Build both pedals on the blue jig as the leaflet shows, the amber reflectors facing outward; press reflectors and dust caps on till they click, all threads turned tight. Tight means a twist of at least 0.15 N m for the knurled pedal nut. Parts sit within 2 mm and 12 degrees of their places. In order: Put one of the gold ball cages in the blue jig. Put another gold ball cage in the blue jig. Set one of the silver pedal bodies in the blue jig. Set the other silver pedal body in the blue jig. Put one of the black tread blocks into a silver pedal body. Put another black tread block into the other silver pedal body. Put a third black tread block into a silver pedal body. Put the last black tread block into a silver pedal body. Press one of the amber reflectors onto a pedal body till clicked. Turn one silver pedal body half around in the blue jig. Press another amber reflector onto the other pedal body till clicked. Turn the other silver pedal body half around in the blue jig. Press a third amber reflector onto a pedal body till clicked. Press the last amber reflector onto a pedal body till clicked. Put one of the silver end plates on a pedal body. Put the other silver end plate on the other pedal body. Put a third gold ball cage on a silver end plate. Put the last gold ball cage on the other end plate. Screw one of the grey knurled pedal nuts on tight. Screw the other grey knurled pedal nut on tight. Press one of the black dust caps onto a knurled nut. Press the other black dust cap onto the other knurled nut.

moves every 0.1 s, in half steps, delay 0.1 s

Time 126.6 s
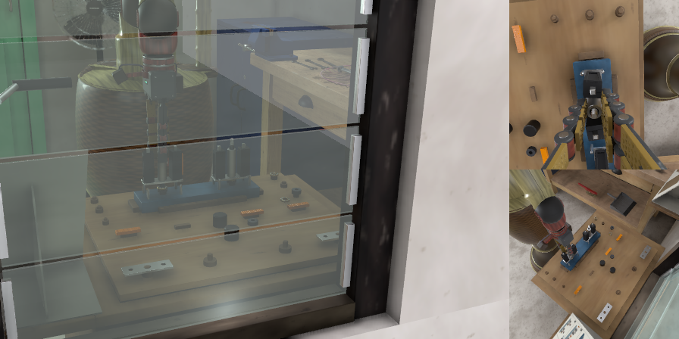C520 R453615590500600499463501593018e440463653

R502510504
R504514504
R504512504500500498513
R504508504
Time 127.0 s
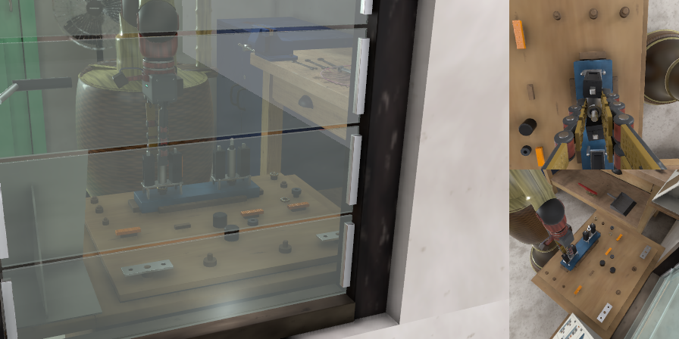C520 R453617590500600499461501592018e441464651

R504502504500500500500
hold
hold
hold
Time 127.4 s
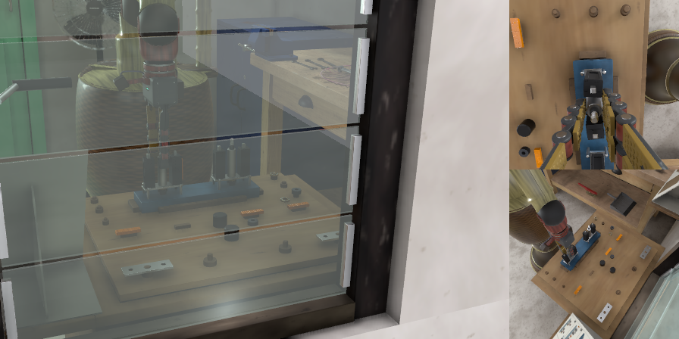C520 R454618590500600499461501592025e441464651

hold
hold
hold
hold
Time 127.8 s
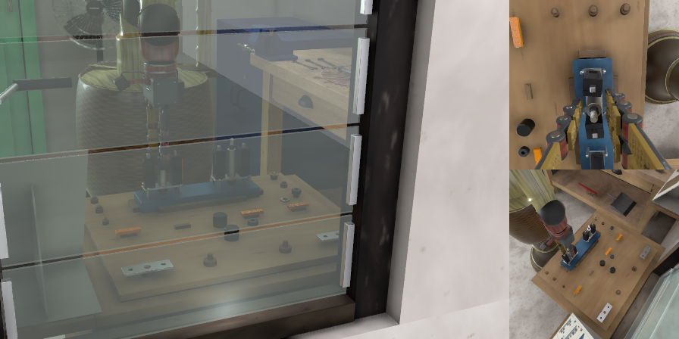C520 R454618590500600499461501592031e441464651

hold
R498496500
R496496500
hold
R498498502
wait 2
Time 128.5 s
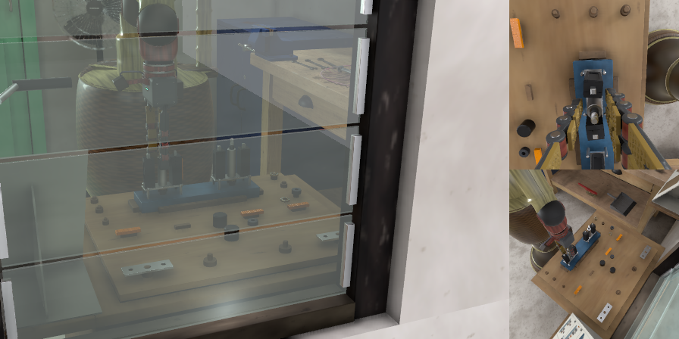C520 R453618590500600500461501592031e441464651

R500474502
R500450502
R496422496
R494418485500500500493
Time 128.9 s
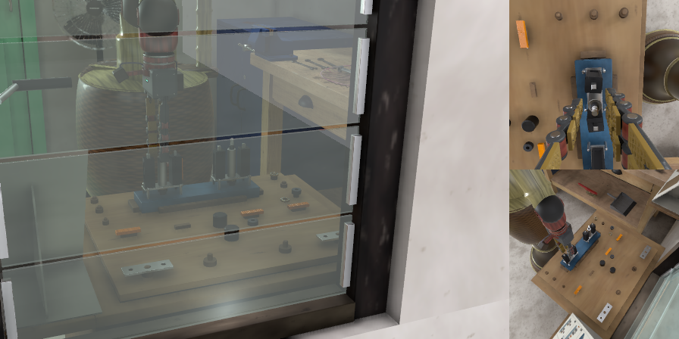C520 R453612590500600499461501592031e440462654

R484444448
R476482413
R468510390
R467518386
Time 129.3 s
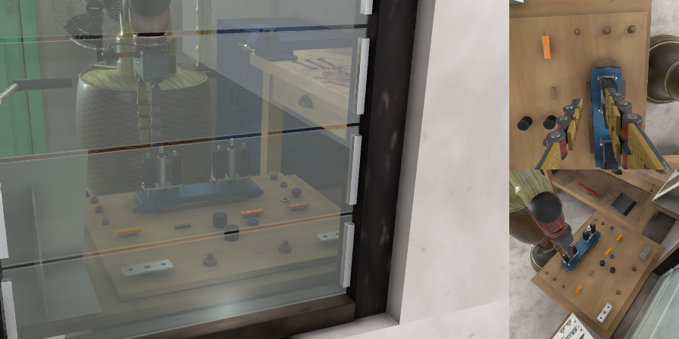C520 R450603578500600500461500592030e438460654

R467530398
R470544410496500500500
R476568427
R482586444
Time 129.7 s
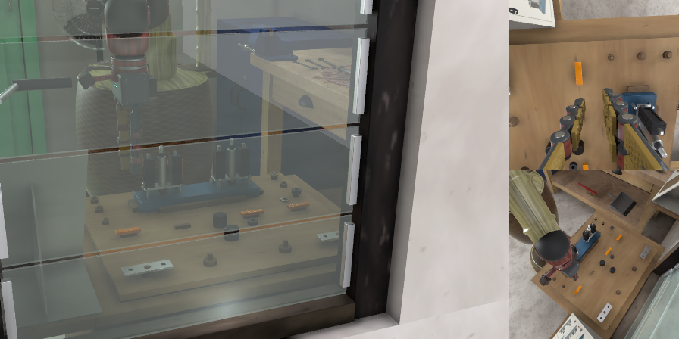C520 R443611557501600500461500592024e436470637

R490590465
R496580481
R498558496
R500536502
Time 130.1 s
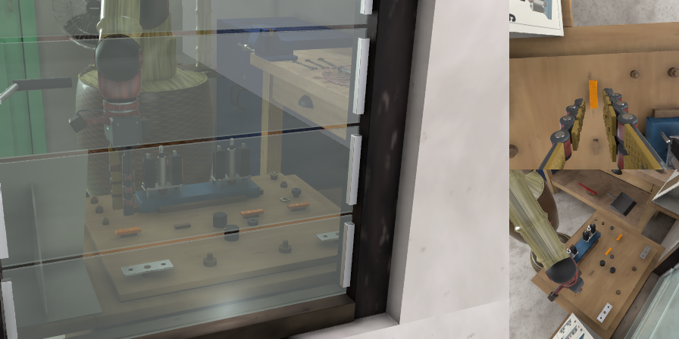C520 R441629550501600500461500592024e436483624

R500514502
hold
hold
hold
hold
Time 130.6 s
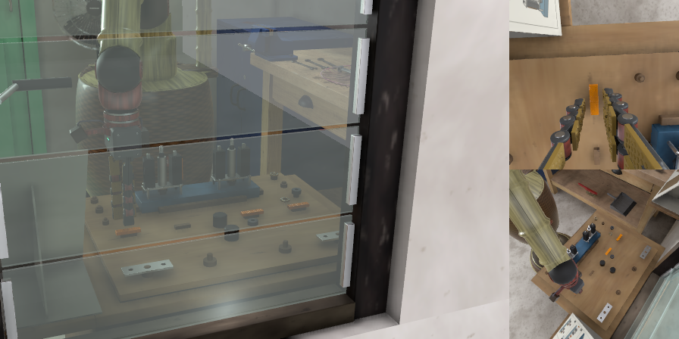C520 R441632550501600499461501592024e436486622

R502498504
hold
R502496504
hold
hold
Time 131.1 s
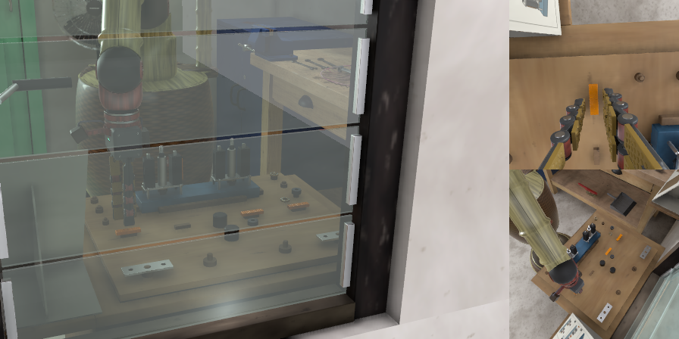C520 R441632550501600499461501592024e436486622

hold
R502510502
R504524502
R504526504
R502516502498500500500
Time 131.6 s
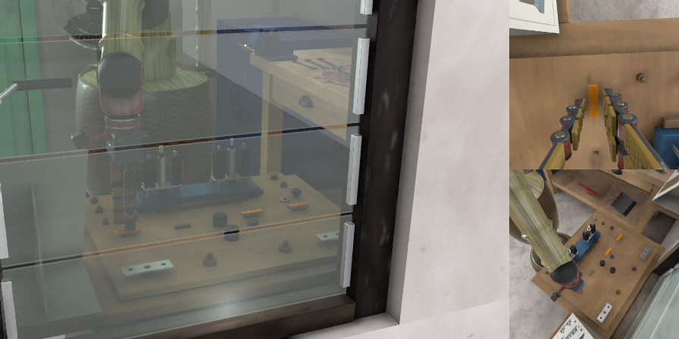C520 R442636550500600500461501592024e436488620

R500504502
hold
R500496502
R502496502500500500476
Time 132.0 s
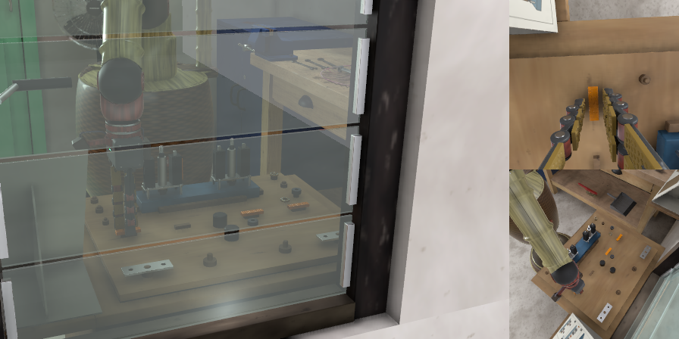C520 R442638550501600499461502592024e436489620

hold
hold
R500496502
hold
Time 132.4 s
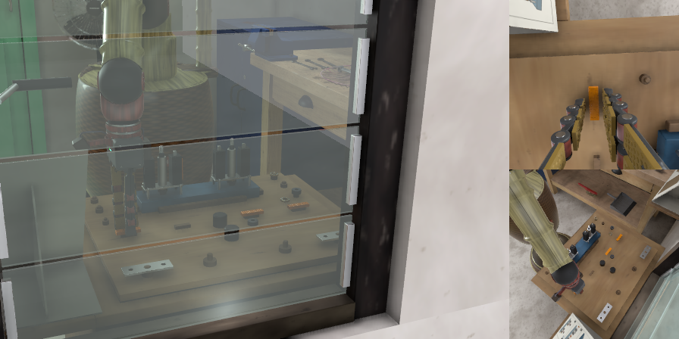C520 R442638550501600499461501592021e436489620

hold
hold
hold
hold
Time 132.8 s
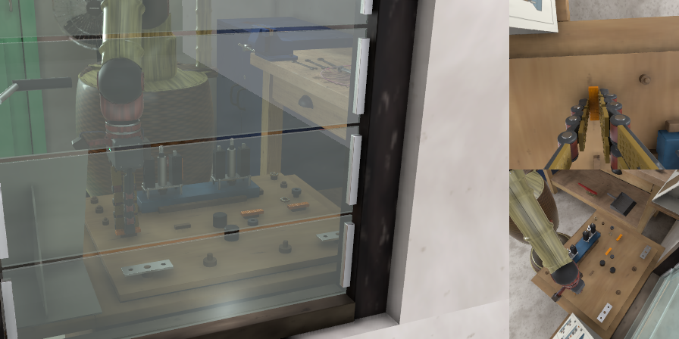C520 R442638550501600499461501592012e436489620

hold
hold
hold
R513482513498500504500
R529468525497500508500
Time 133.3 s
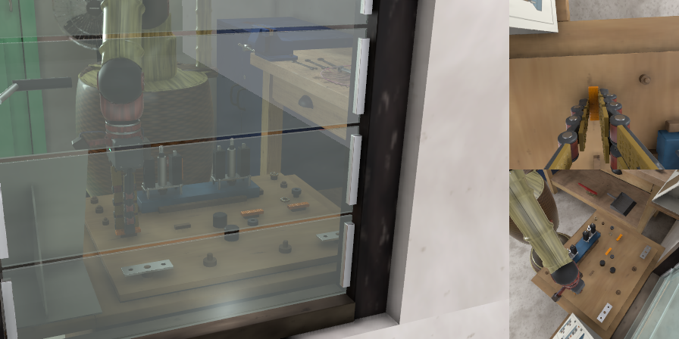C520 R442638550501600499461501592012e436489620

R559466547494500513500
R581480565492500517500
R592490575492500521500
R594490575492500521500
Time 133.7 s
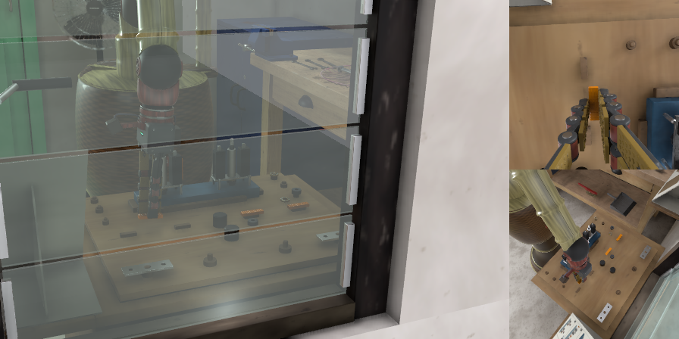C520 R455633560491599494461502592012e445483627

R592490575492502521500
R590490573492502519500
R588490574492500519500
R588490574492500519500
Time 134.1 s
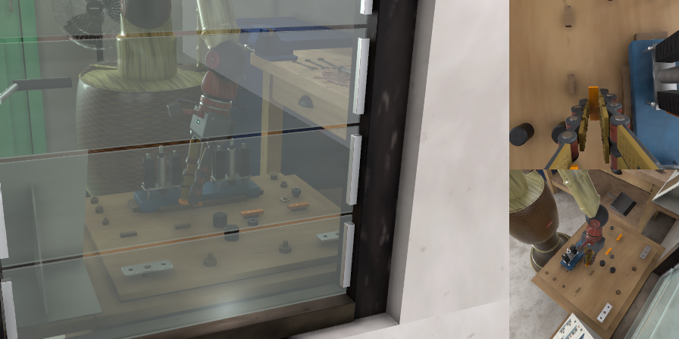C520 R474631574476596488461502592012e461480637

R590488573492500519500
R588490572492502521500
R585490570489502527500
R577490565486500531500
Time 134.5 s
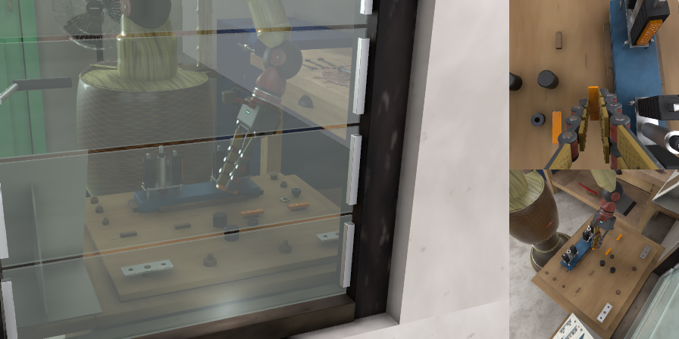C520 R493630589461590482461502592012e477482647

R564490554486500535500
R550492542486502537500
R537494530484502536500
R527496525484500536500
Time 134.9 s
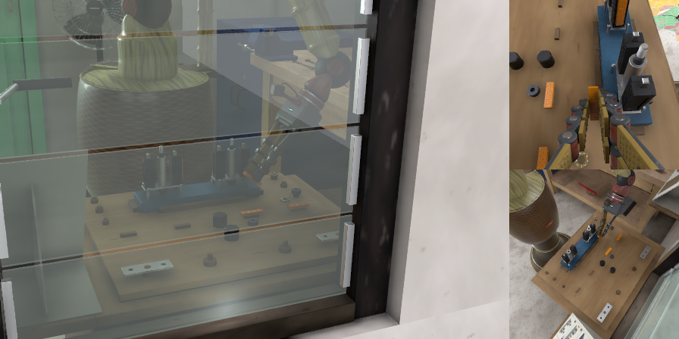C520 R506628600440576474461501592012e495490654

R520494520484500538500
R516494518484500538500
R512494515484500538500
R511494513484500538500
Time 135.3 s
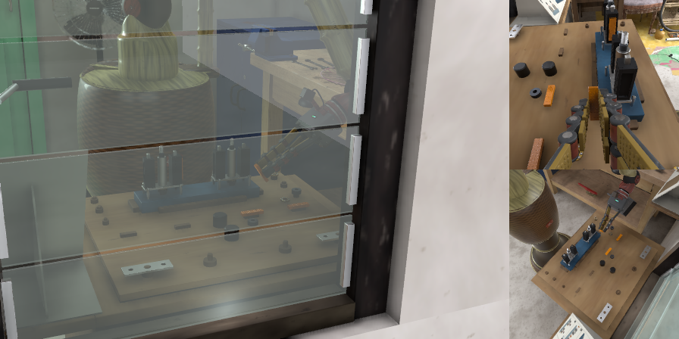C520 R512627604423554466461502592012e509504658

R507496513484500538500
R502496514484502538500
R498494518484502538500
R492494519484500538500
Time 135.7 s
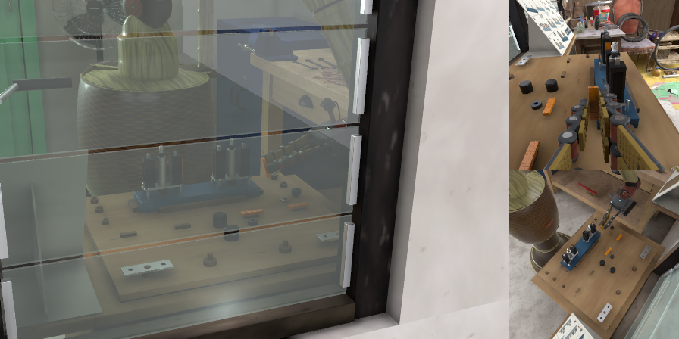C520 R514627607412528463461501592012e519520660

R479494524486500535500
R467496526489500529500
R463496524494502519500
R468498519497502510500
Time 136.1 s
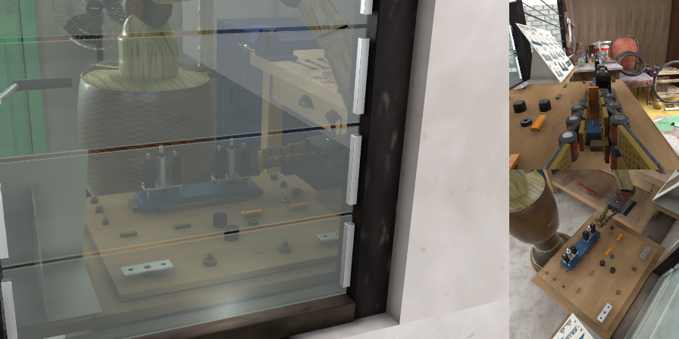C520 R510626612408504461461501592012e524533661

R481496510
R489498505
R496498502500500500500
hold
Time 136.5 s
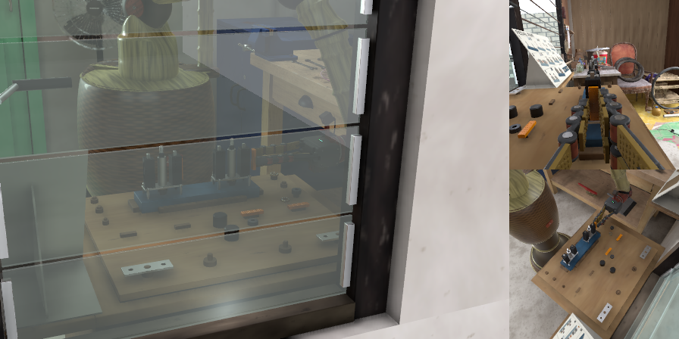C520 R507626614408501461461501592012e524534662

hold
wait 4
R494496499
hold
hold
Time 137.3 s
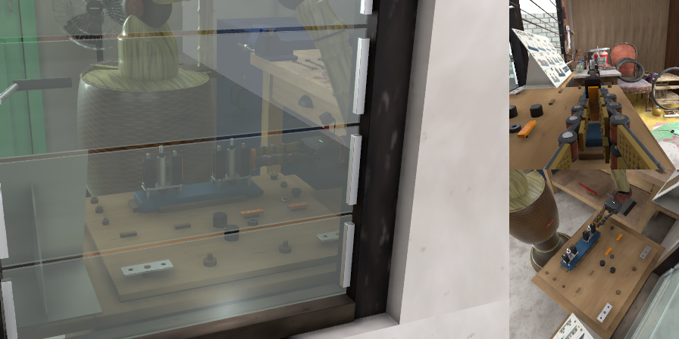C520 R507626614408501461461501592012e524534662

hold
R492498497500500502500
R487500494
R485500494500500502500
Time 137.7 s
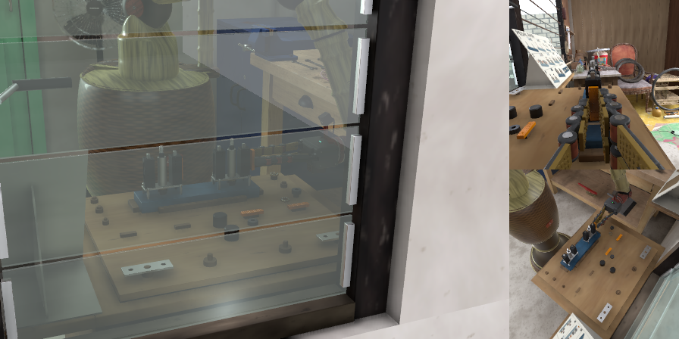C520 R506626613408500461461500592012e523534661

R484498496
R482496496
R481496494
R477496491
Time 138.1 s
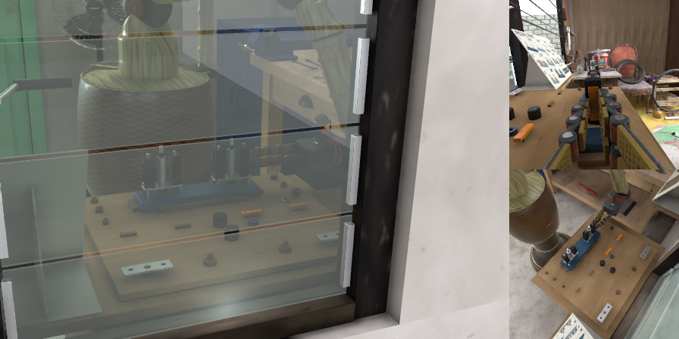C520 R505627612408500461461500592012e523534661

R473496491
hold
hold
R486498498
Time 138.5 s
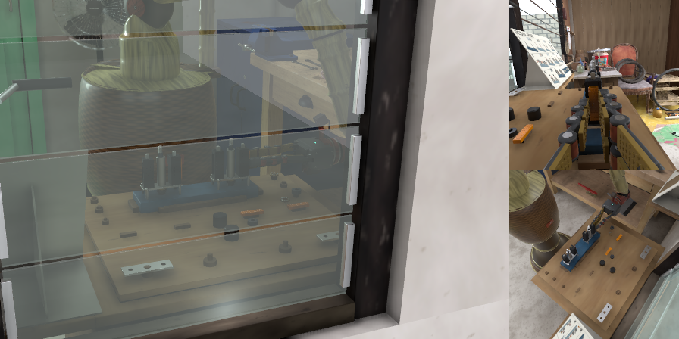C520 R504626612408500461461501592012e522533660

R494498501
R502498504
R506498505
R506498505
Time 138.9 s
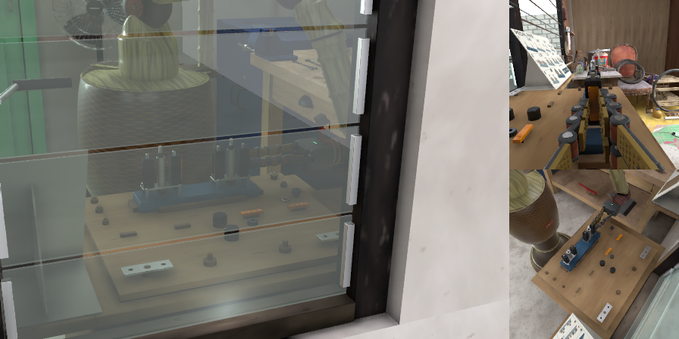C520 R504627612408500461461500592012e522534660

hold
hold
R500496502500496500500
R496496502500494500500
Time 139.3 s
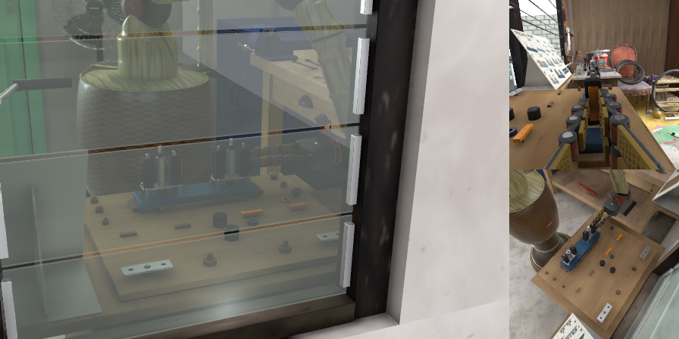C520 R504627612408500461461500592012e523535660

R494496501500492500500
R494496501500494500510
hold
hold
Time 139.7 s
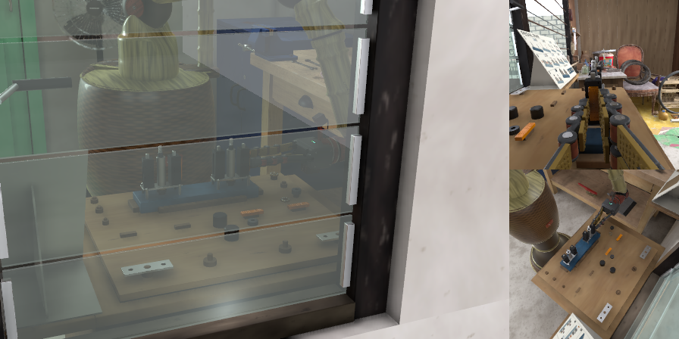C520 R504627613410500457457500590012e523533662

hold
hold
hold
R500496504
R515484510
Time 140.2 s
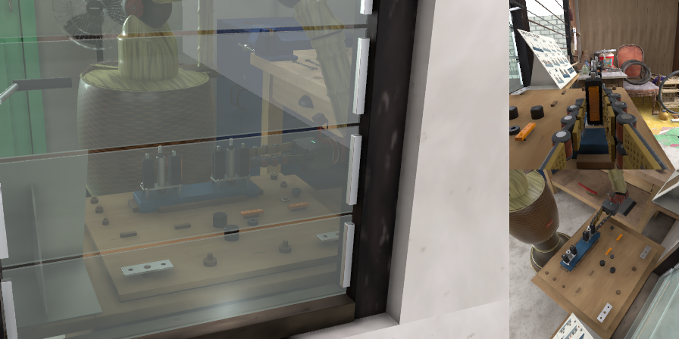C520 R504627612410500457457500590022e523533662

R532470516
R538454518505500491500
R528450517510502479500
R515458510515502470500
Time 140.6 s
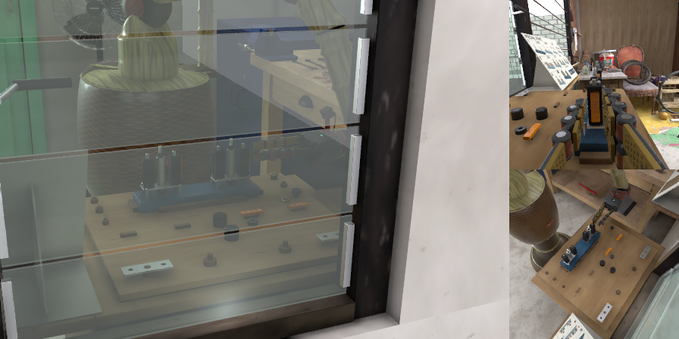C520 R509622615410502457457500590022e524529665

R504476504516502466500
R498488502516502464500
R498494500518502464511
R496494500518502464500
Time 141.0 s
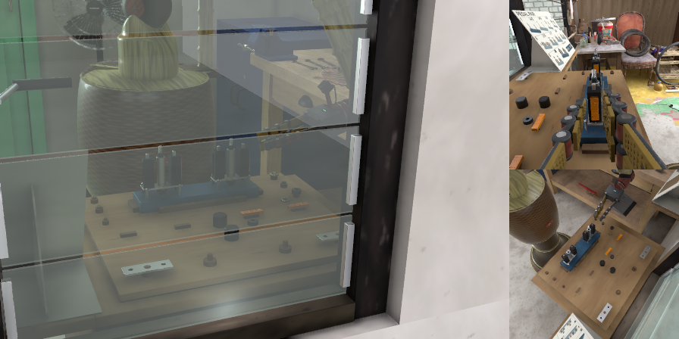C520 R512617616413527459457500590022e518511667

R494496499518502464500
R492496499518502464500
R492494499518502464500
R492492497516502462500
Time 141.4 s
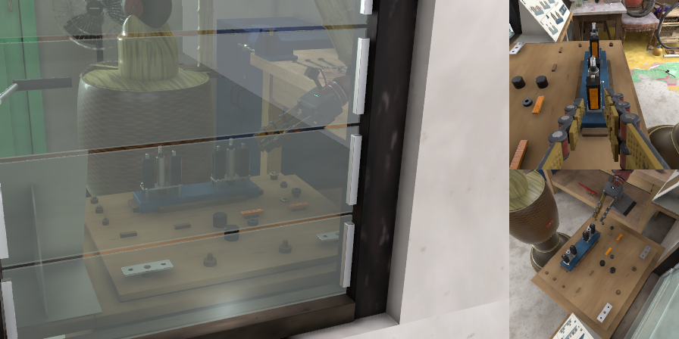C520 R511616616423552464458500591032e508496667

R490492497516502462500
R486490496518502464500
R483490494518502464500
R479486492516502464500
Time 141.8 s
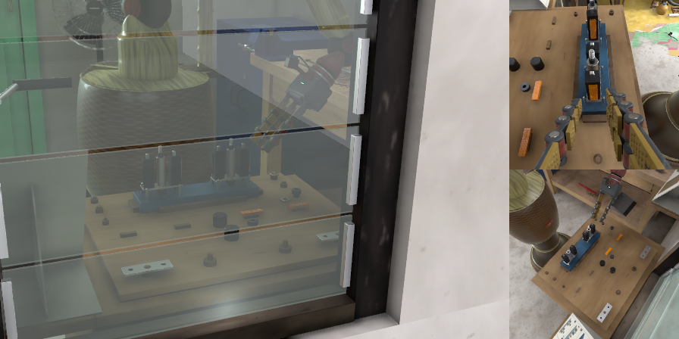C520 R509616615439574472459500591033e495482667

R475484491516502464500
R471482489516500464500
R467480486516500464500
R460476481516502464500
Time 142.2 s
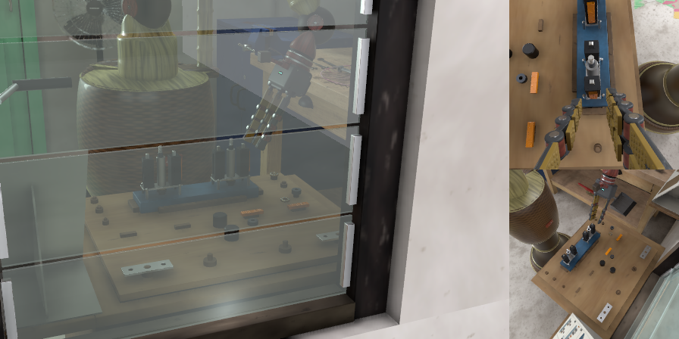C520 R505613613460590482459501591033e479471666

R454470479516502464500
R450470478518502464500
R450474478516500464500
R458494481513500471500
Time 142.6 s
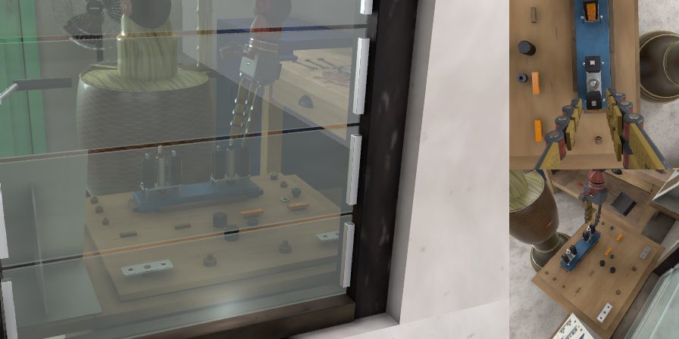C520 R496608609485599492460501592033e461462667

R469518486508500481500
R484540496505500491500
R494546499
R500540502
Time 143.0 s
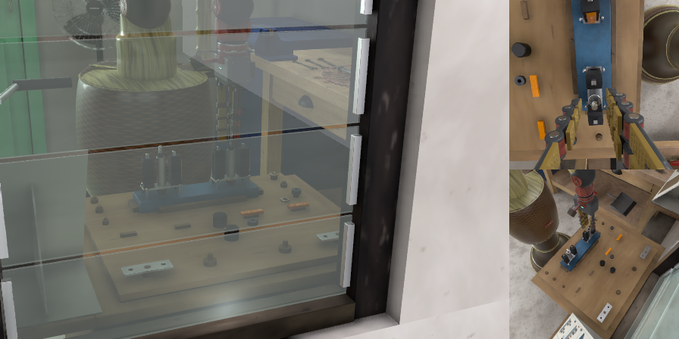C520 R490611606501600499461501592033e455462663

R498526502
R498510502
R496502504
hold
